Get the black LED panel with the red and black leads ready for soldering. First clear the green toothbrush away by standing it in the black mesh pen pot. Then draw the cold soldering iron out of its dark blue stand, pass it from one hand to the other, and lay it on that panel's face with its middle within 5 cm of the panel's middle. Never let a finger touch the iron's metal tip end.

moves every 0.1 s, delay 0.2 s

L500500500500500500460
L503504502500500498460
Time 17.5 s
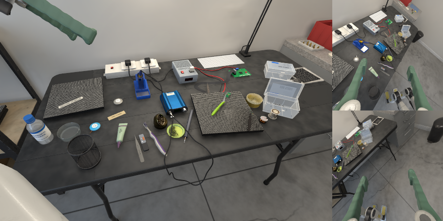C545 R642567229512573567591519463124e613512105 L455538354562573529563476426124e349511295

L509511504501500496460
L516519507502500495460
L522525510502500494460
L528528513502500494460
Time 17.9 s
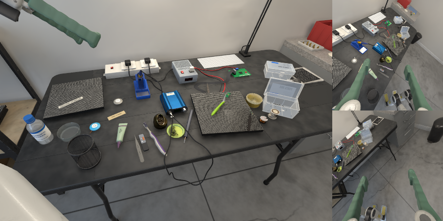C545 R642567230512573567591519463124e613512105 L458541355565570530562474426099e349515296

L534531514502500495466
L538532516501500496500
L540532517
L541531518501499499500
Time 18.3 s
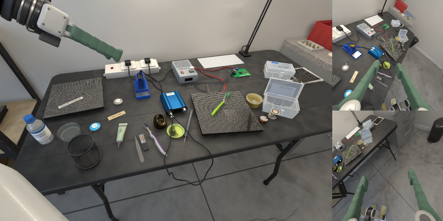C545 R642567230512573567591519463124e613512105 L471554361570564531560471425045e351523304

L542529518501499499500
L542528517e541538538
L542527517
L543526517501499500500
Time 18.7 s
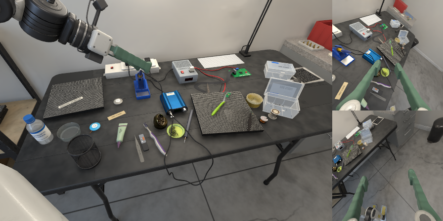C545 R642567229512573567591519463124e613512105 L489567369571563531559470425044e366542324

L543525518501498500500
L543525518501498501500
L544524518501497501500
L544524519501496502500
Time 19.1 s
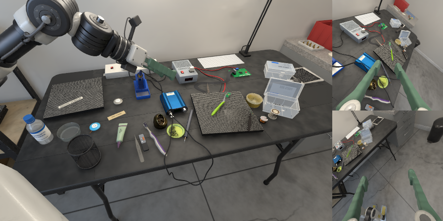C545 R642567229512573567591519463124e613512105 L508579376571563532560471425044e385556337

L543523519501496503488
L544523519501496504500
L544523519501495505500
L544523518501494506500
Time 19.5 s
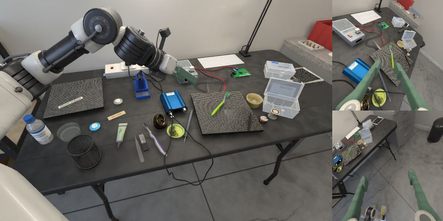C545 R642567229512573567591519463124e613512105 L528590385567565536564474428043e406565345

L544522518500493507500
L543522518500493508500
L542522518500493508500
L540523516500492509500
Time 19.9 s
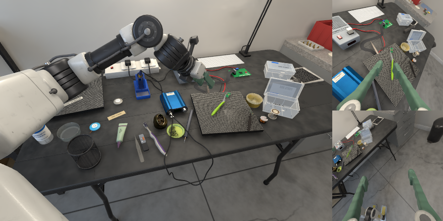C545 R642567229512573567591519463124e613512105 L548600392557572540572480433032e431566349

L536523514500492509500
L532523512500493509500
L527523511499493509500
L521521509499494508500
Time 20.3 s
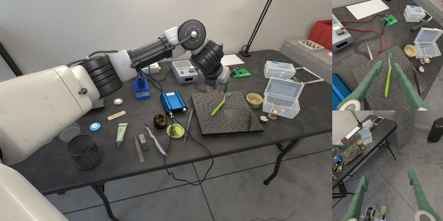C545 R642567229512573567591519463124e613512105 L565610399542579545580490441032e458562347

L514517507500495507500
L508512504500496504500
L503506502
hold
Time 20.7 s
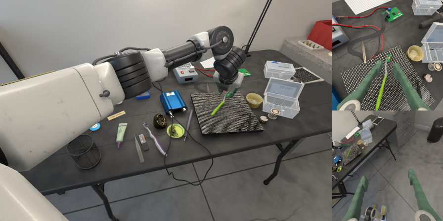C545 R642567229512573567591519463124e613512105 L574619402529584546585499447032e479556340

L499500501500500500500
hold
hold
L500501500
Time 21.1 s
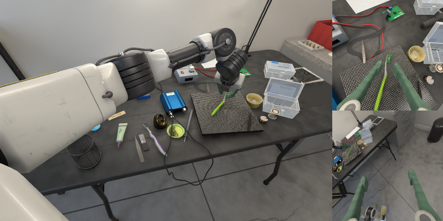C545 R642567229512573567591519463124e613512105 L574620402528584546586500448032e482556339

L499503501
L499505501500499500500
L500506500
L501506499
L500506500500499501500
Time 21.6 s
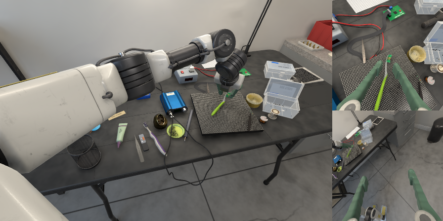C545 R642567229512573567591519463124e613512105 L574621402528584547586500449032e482556339

L500506500
L500505500501499500500
L499506500
L500506500
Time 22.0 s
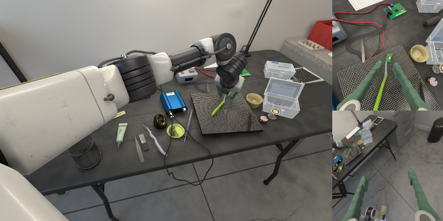C545 R642567230512573567591519463124e613512105 L574623402527584547587500450032e483557338

L500505500
L500505500
L500506500
L500506500
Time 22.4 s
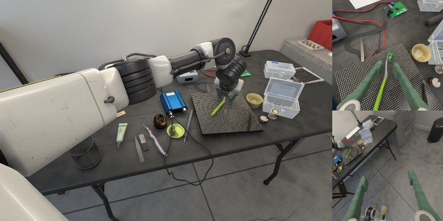C545 R642567229512573567591519463124e613512105 L574626402527584548587501451032e483558338

L500506500
L500500500
hold
hold
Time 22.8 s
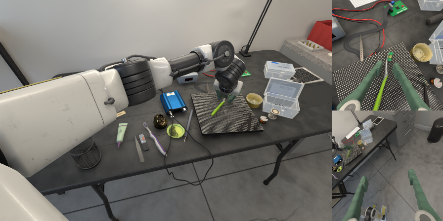C545 R642567230512573567591519463124e613512105 L574627402527583548587500450032e483559338

hold
hold
hold
L500500501500500500490
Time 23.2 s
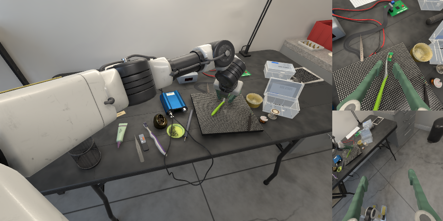C545 R642567230512573567591519463124e613512105 L574627402527584548587501450032e483559338

L500501501
hold
hold
hold
hold
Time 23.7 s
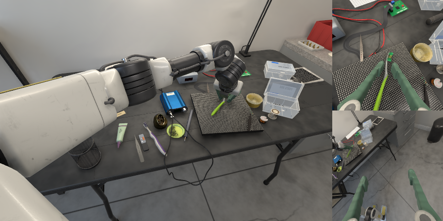C545 R642567229512573567591519463124e613512105 L574627402527584548587500450022e483559338

L500500500500500500478
hold
L500500500
hold
L500494500
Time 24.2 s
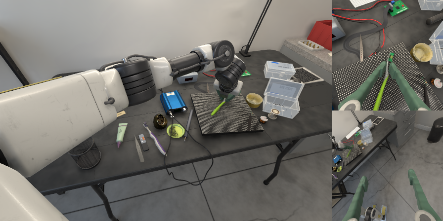C545 R642567229512573567591519463124e613512105 L574627402527584548587500450007e483559338

L500483500
L500470500
L500461499
L500466499
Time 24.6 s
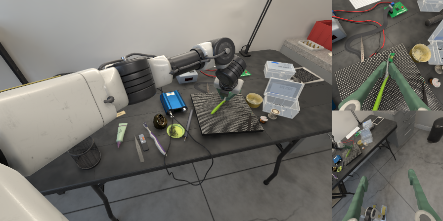C545 R642567229512573567591519463124e613512105 L574624402527584548587500451006e483558338

L501482500
hold
hold
hold
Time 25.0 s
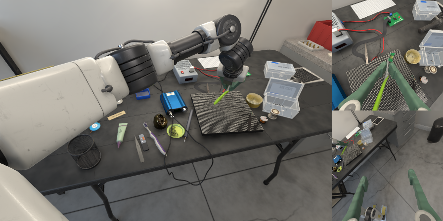C545 R642567230512573567591519463124e613512105 L574611402527584548587500450006e484551339

L496496499499502498500
L492491499498504495500
L487487498496506492500
L482483496496508491500
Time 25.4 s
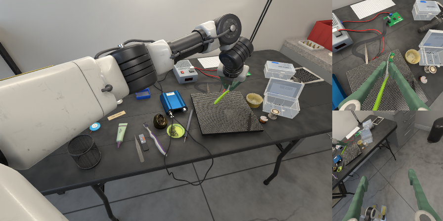C545 R642567230512573567591519463124e613512105 L573610402528584547586499450006e482551340

L475480494496510489500
L469478492496512488500
L464477489496512487500
L461477487497512486500
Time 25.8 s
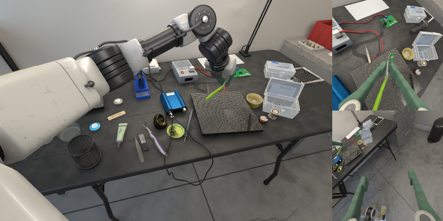C545 R642567229512573567591519463124e613512105 L567604401542581541581488442006e464556347

L459477486499512485500
L458476485500512485500
L456476484501512485500
L456477482502511484500
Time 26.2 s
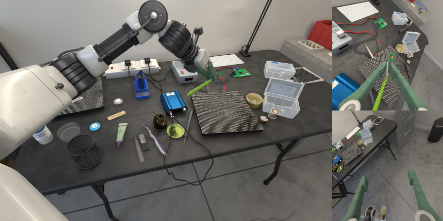C545 R642567230512573567591519463124e613512105 L549593395566570528563469429006e435565349

L456478481503510484500
L457479481504510484500
L461481481505509484500
L464484482505507485500
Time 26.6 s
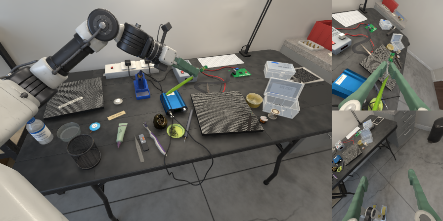C545 R642567229512573567591519463124e613512105 L529583387583553519543460419006e405571342

L468487483505506487500
L472489484505506488500
L474491485506505489500e464494473
L476493486506503490500
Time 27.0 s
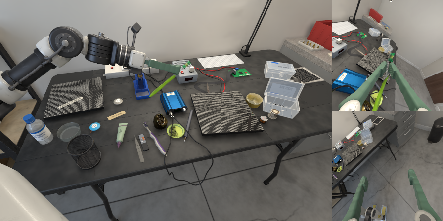C545 R642567230512573567591519463124e613512105 L513576379594533512526460412006e382573329

L479494486505503491500
L480495486505503492500
L480496485505502493500e481501476
L480496484506502493500e486512474
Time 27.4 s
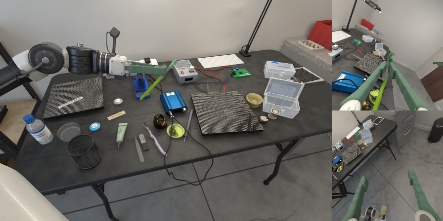C545 R642567229512573567591519463124e613512105 L502572372598518509515464408006e368570317

L480497484506502494500e492521473
L477497482506501494500e494528467
L472498477507500494500e494532458
L468499473508499494500e492527452
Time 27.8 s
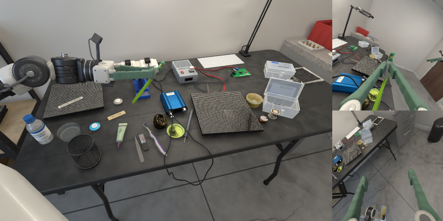C545 R642567229512573567591519463124e613512105 L493570365599507507509472405006e361574306

L466498471508498495500e490518449
L465499469508497497500
L464500468507496498500
L462501467507495498500
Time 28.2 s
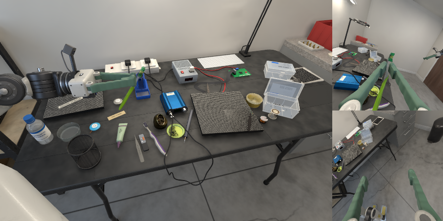C545 R642567229512573567591519463124e613512105 L480569354599498510510482402006e357585285

L461503466507494499500
L463505468506494499500e498495433
L468506472505494499500e501491439
L475507477504495499500
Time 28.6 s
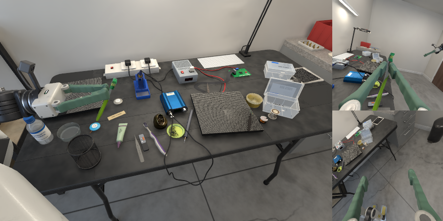C545 R642567230512573567591519463124e613512105 L463570340598495519518493402006e354587255

L482508483503497498500
L490507490501498498500
hold
L500501500500500500500
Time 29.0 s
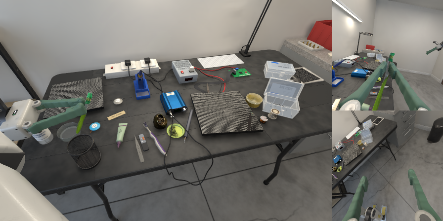C545 R642567229512573567591519463124e613512105 L452572330596493526526499403006e356584233

hold
L500500500
L499502499
L498506498
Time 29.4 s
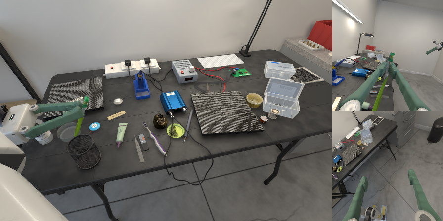C545 R642567229512573567591519463124e613512105 L450573328596491527527500404006e356584231

L497513498
L496520498
L495525499
L494528500
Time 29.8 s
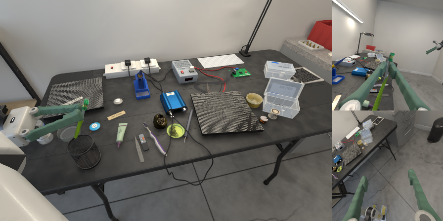C545 R642567229512573567591519463124e613512105 L449575328596491527527500404006e357584229

L494530501
L494531501
L494529501
L495527501500500501500
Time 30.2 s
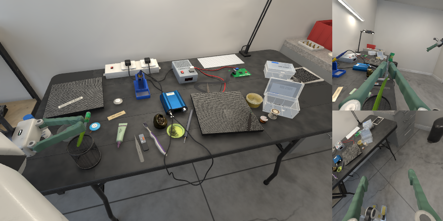C545 R642567229512573567591519463124e613512105 L447588328596491527527500404006e357584229

L497523501
L498518501
L499512500
L500506500
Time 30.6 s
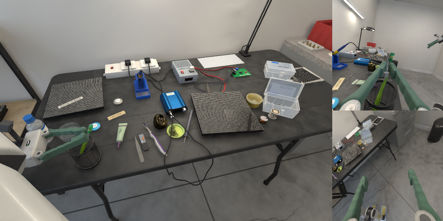C545 R642567229512573567591519463124e613512105 L445600328596491527527500404006e356584232

L500503500
hold
hold
L500499500500500500524
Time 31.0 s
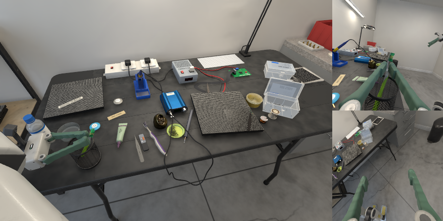C545 R642567229512573567591519463124e613512105 L444604328596491527527500404006e356584233

hold
L500500500
hold
hold
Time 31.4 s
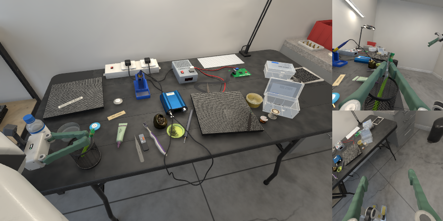C545 R642567229512573567591519463124e613512105 L444604328596491527527500404010e356584233

hold
R500500500500500500460
R500501501501499502460 L497498500499500501500
R499503503502499505460 L494494499497499502500
R498506505504498509460 L491490499494498503500
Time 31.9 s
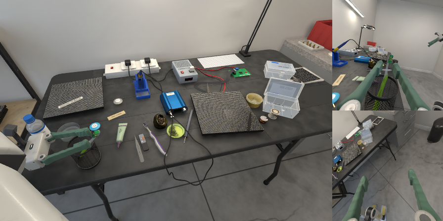C545 R642567229512573567591519463124e613512105 L444604328596491527527500404030e356584233

R497508508505498512460 L488487500491496503500
R495510512505498513460 L486485503489495502500
R492512516505498514460 L487484506488495502514
R488513520505499515500 L490485510487494501500
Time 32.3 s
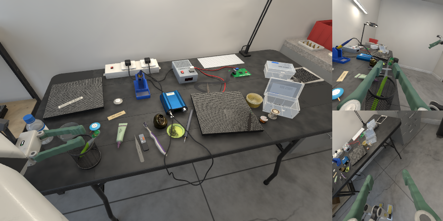C545 R641569231503571570589530466091e615514105 L441600328596497529529494404030e355580228

R485513524504500514500 L493486514486493500500e502501497
R482513527502501514500 L495487518486493499500e501504503
R480513530501502514500 L498489521486493499500e499504508
R478512533500502513500 L502490524485493499500
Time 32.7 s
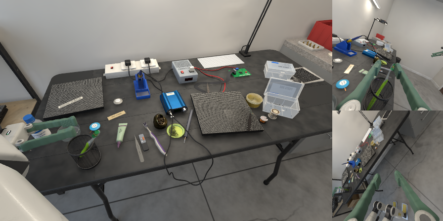C545 R636575240485564575579553471044e622518110 L436593332592507538539474411044e355578225

R476510535499502512500 L504491526485493499500
R474508536498502513500 L506493528485492499500
R472507538497502513500 L509494529484491499500
R472506540496502511500 L511494530484491500500
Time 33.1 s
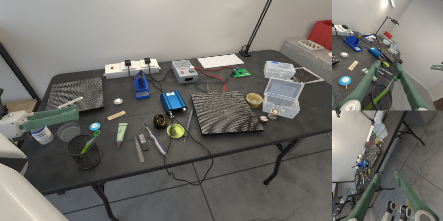C545 R627580253475560576568567469044e634525121 L436589341588514544546457422044e353579231

R472503541495502511500 L512495531484491500500
R471501542494502511500 L513497532484491499500
R470499543493503509500e522521561 L514498532485490500500
R469497543493503508500 L515498531485489500500
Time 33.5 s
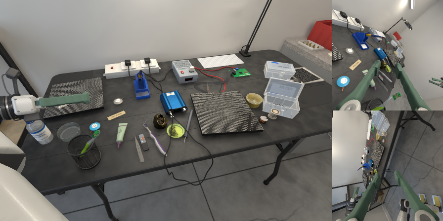C545 R613583272465559573551577462044e646536140 L441586356582527551555438444044e349577247

R470495543493502508500 L516499531485489500500
R470495543492502508500 L516499530485489500500
R471494543492502507500 L516500529485489500500
R470492543492501505500e497498570 L516501529486488501500
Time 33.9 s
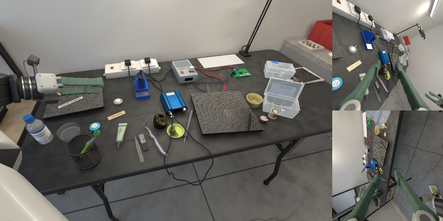C545 R600581291459561568539579452044e654544169 L447585370574539555562428469044e346571268

R471490543492501504500e493492567 L516500528486488501500
R472489543492502504500e488490564 L516501526486488501500
R473490542492502504500e484489560 L515501524487488501500
R474489541493502503500e481486556 L514500522487488501500
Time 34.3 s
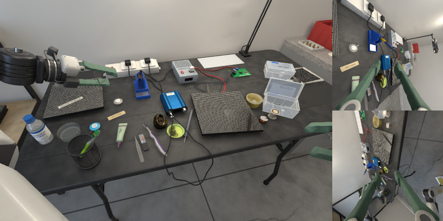C545 R587578311455566560531575442044e653544199 L455585383564552557565424497044e348556292

R474490540494501502500 L514500520487488501500
R475490540494501501500 L513500519487488501500
R476490540494502500500 L512500518487488501500
R478490539494502499500 L511500516487489501500
